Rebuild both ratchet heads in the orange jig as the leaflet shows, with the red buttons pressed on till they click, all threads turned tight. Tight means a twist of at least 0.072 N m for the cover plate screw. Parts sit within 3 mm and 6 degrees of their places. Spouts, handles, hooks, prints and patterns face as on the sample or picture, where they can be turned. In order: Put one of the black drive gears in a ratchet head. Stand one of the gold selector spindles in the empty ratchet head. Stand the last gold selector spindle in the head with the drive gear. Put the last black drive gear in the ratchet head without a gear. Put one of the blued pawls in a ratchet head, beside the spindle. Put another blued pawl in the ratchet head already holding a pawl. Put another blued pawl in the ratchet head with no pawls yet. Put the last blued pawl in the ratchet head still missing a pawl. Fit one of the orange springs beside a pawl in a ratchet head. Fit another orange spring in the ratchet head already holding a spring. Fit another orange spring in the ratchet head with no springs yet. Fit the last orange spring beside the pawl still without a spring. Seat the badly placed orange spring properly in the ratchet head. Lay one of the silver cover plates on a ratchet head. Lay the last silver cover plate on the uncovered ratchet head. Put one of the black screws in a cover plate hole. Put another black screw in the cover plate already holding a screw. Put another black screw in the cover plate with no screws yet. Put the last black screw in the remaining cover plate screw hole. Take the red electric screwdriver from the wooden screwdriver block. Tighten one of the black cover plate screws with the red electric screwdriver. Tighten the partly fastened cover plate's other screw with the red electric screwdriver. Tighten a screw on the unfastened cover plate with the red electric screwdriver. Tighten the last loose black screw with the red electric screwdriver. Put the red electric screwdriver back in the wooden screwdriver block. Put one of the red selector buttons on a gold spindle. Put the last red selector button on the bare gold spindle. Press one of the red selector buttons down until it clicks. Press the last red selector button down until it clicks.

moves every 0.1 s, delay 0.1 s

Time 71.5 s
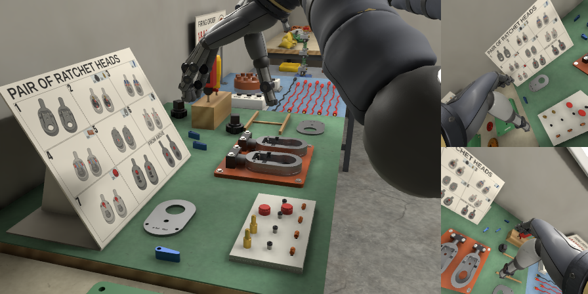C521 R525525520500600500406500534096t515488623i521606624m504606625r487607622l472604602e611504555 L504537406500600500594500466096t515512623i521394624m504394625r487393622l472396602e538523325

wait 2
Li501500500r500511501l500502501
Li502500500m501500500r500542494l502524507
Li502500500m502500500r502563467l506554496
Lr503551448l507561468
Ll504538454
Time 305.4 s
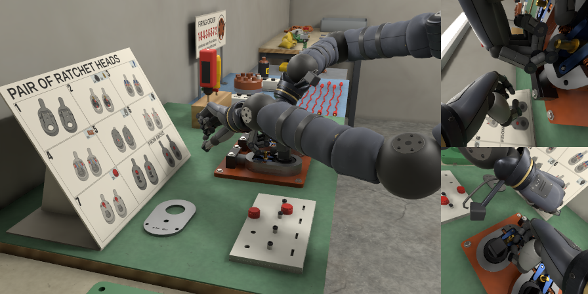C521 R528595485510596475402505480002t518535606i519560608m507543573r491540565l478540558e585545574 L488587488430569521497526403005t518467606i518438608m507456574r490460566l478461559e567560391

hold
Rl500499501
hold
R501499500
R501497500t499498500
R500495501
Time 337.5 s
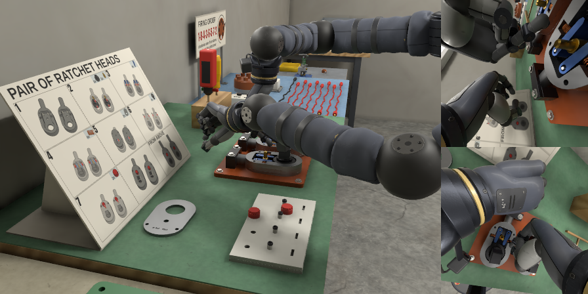C521 R528587487549583473428556541000t522544580i517548625m506544574r490541566l478539559e568537557 L488587488430569521497526403005t518467606i518438608m507456574r490460566l478461559e567560391

R500509500
R500507500
hold
hold
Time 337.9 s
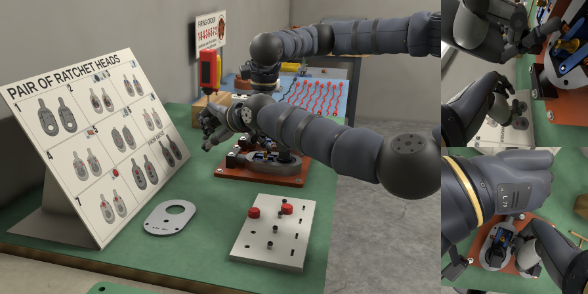C521 R528590487549583473428556541000t522544580i517548625m506544574r490541566l478539559e568538557 L488587488430569521497526403005t518467606i518438608m507456574r490460566l478461559e567560391

R500500500
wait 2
R501500500501499502500
R501499499502498504500
R501499498503498507500
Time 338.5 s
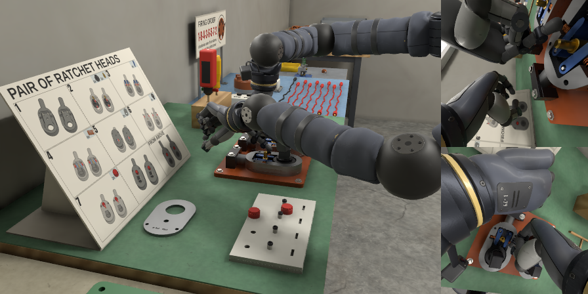C521 R528590487548584474426554540000t522544580i517548625m506544574r490541566l478539559e568538558 L488587488430569521497526403005t518467606i518438608m507456574r490460566l478461559e567560391

R501499498505497509500
R501500498505497510500
R501500497505497510500
R501500498504498508500
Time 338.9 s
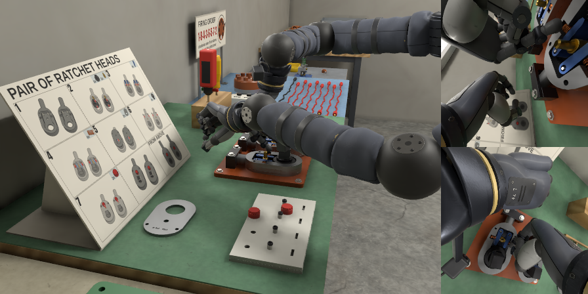C521 R528590487537591482418541540000t522544580i517548625m506544574r490541566l478539559e568537558 L488587488430569521497526403005t518467606i518438608m507456574r490460566l478461559e567560391

R501500499503498505500
hold
hold
hold
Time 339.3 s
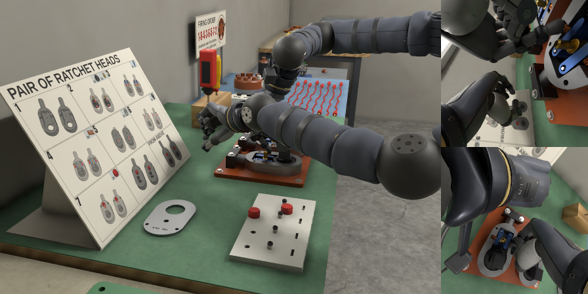C521 R528590487531594486415534540000t522544580i517548625m506544574r490541566l478538559e568537557 L488587488430569521497526403005t518467606i518438608m507456574r490460566l478461559e567560391

R500501500
hold
R501502500
R501502500
R500502500
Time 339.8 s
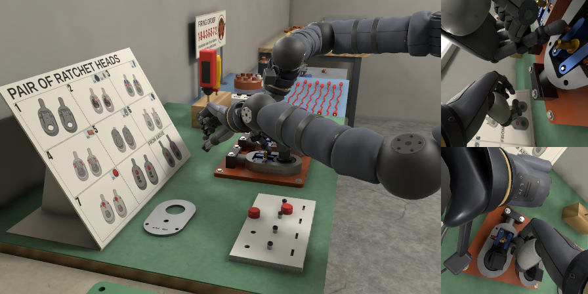C521 R528591487531594486415535540000t522544580i517548625m506544574r490541566l478539559e568537557 L488587488430569521497526403005t518467606i518438608m507456574r490460566l478461559e567560391

hold
R499500500i500499500
R499500500
R499500500
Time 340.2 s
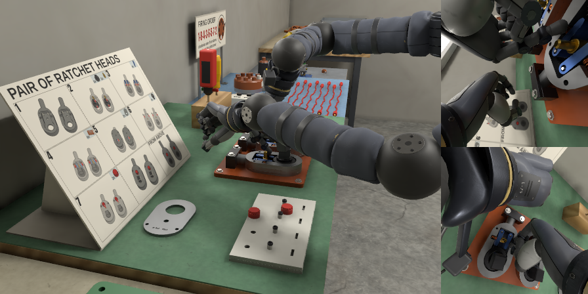C521 R528591487531594486415535540000t522544580i517547624m506544574r490541566l478539559e568537557 L488587488430569521497526403005t518467606i518438608m507456574r490460566l478461559e567560391

R499500500i500501500
hold
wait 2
R500499500i500502501
hold
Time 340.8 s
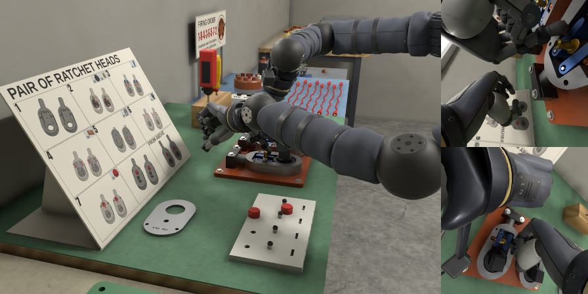C521 R527591487531594486415535540000t522544580i518546624m506544574r490541566l478538559e568537557 L488587488430569521497526403005t518467606i518438608m507456574r490460566l478461559e567560391

R500498500
R500498500
R500496500
R501495500
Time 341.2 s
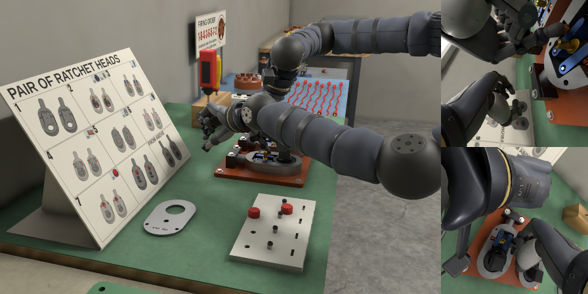C521 R527590487532594486415535540000t522544580i518548625m506544574r490541566l478539559e568537557 L488587488430569521497526403005t518467606i518438608m507456574r490460566l478461559e567560391

R501494500
R500494500
hold
hold
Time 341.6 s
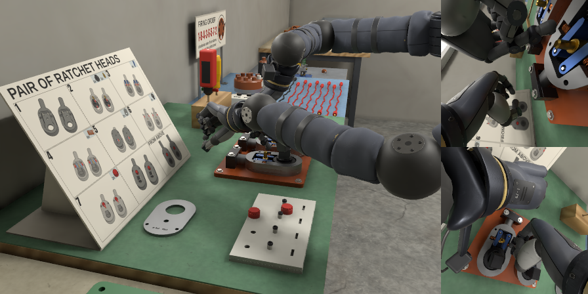C521 R527588487531594486415534540000t522544580i518548625m506544574r490541566l478538559e568536557 L488587488430569521497526403005t518467606i518438608m507456574r490460566l478461559e567560391

hold
R501500500501500502500
R501500500502500504500
R502501500504499507500
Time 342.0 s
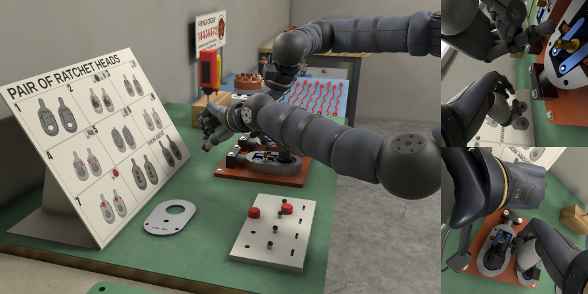C521 R527588487528595488414530540000t522544580i518548625m506544574r490541566l478539559e568536557 L488587488430569521497526403005t518467606i518438608m507456574r490460566l478461559e567560391

R503502500505498510500
R503502500506498511500e499496499
R503502501506499511500
R504502500506499511500
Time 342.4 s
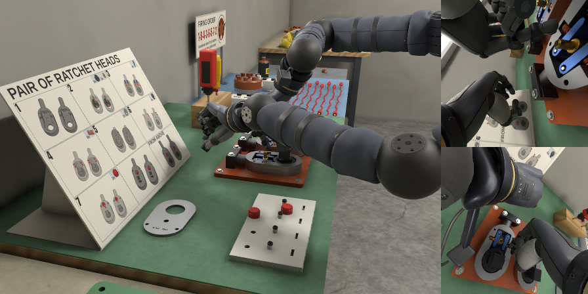C521 R528589487514599496410515540000t522544580i518548625m506544574r490541566l478539559e567535557 L488587488430569521497526403005t518467606i518438608m507456574r490460566l478461559e567559391

R504502500506499510500
R502502500505499508500
R501501501503499505500
hold
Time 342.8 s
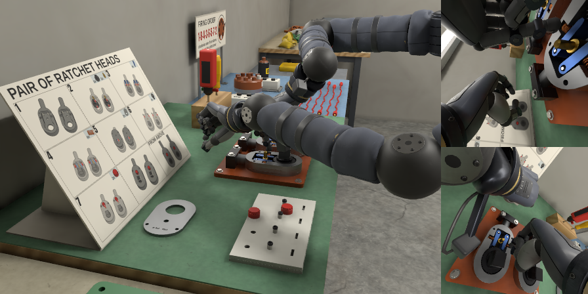C521 R528590488502600503408501539000t522544580i518548625m506544574r490541566l478539559e567535556 L488587488430569521497526403005t518467606i518438608m507456574r490460566l478461559e567560391

R501500500501500501500
hold
hold
R500501500
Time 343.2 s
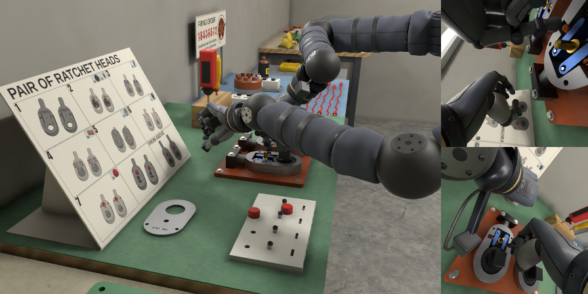C521 R529590488501600504408500539000t522544580i518548625m506544574r490541566l478539559e566536556 L488587488430569521497526403005t518467606i518438608m507456574r490460566l478461559e567560391

R500502500
R500503500
R500503500500500499500
R499502500499500497500
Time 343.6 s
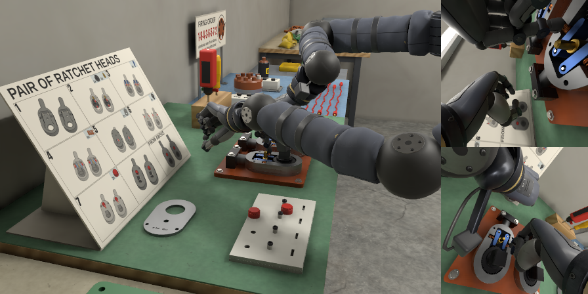C521 R528591488502600504408500539000t522544580i518548625m506544574r490541566l478539559e566536555 L488587488430569521497526403005t518467606i518438608m507456574r490460566l478461559e567560391

R499500501497500494500
R499500501497500493500i499500500
R498500501497500492500
R499500501497500492500
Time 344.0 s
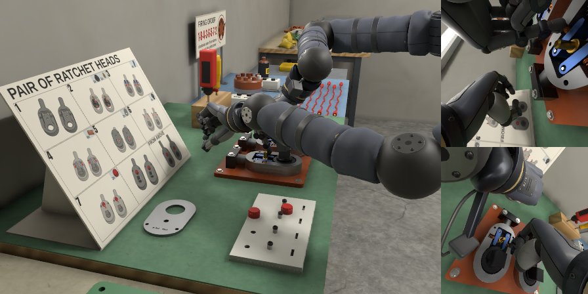C521 R528591488512599500408511539000t522544580i517548624m506544574r490541566l478539559e567536556 L488587488430569521497526403005t518467606i518438608m507456574r490460566l478461559e567560391

R499500501496500492500
R499500501496500492500i500501500
R499501501497500492500
R499501501497500493500
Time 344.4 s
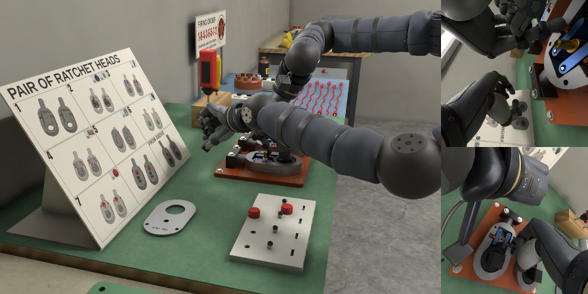C521 R528591488525597494411525538000t522544580i518546624m506544574r490541566l478539559e568536557 L488587488430569521497526403005t518467606i518438608m507456574r490460566l478461559e567560391

R499500500496500493500
R499500500496500492500i500501500
R499501500497500492500
R499501500498500494500i499503501e499498499
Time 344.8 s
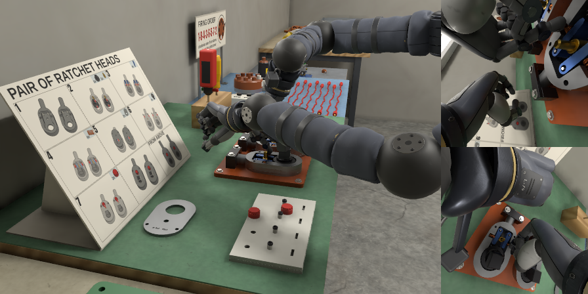C521 R528591488534593489414536537000t522544580i518545624m506544574r490541566l478539559e568537557 L489587488430569521497526403005t518467606i518438608m507456574r490460566l478461559e567560391

R499500500498500495500i499503501
hold
Ri499503501
Ri499504501
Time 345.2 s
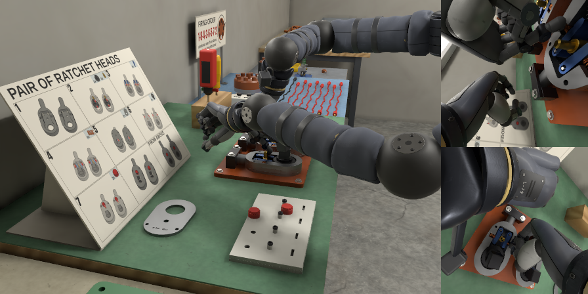C521 R528591488539591488416540536000t522544580i517546624m506544574r490541566l478539559e568536557 L489587488430569521497526403005t518467606i518438608m507456574r490460566l478461559e567560391

hold
Ri499504501
R500499500
Ri499505501
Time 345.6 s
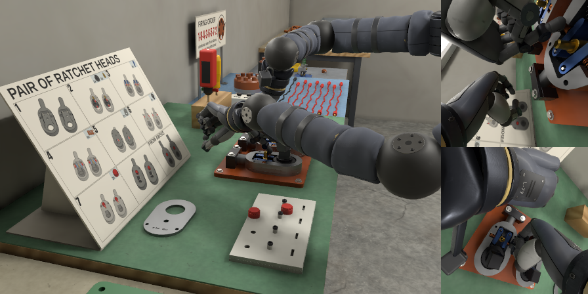C521 R528591488539591488416540536000t522544580i517547624m506544574r490541566l478539559e568536557 L488587488430569521497526403005t518467606i518438608m507456574r490460566l478461559e567560391

R500498500i499504501
R500497500i500502501
R501495500501500502500
R501494500501500503500i500501500
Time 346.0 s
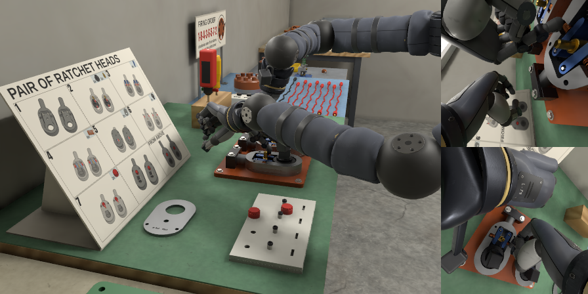C521 R528590488538592488415539536000t522544580i517548625m506544574r490541566l478538559e568536557 L488587488430569521497526403005t518467606i518438608m507456574r490460566l478461559e567560391

R501493500502500504500
R501494499502500504500
R501496499
hold
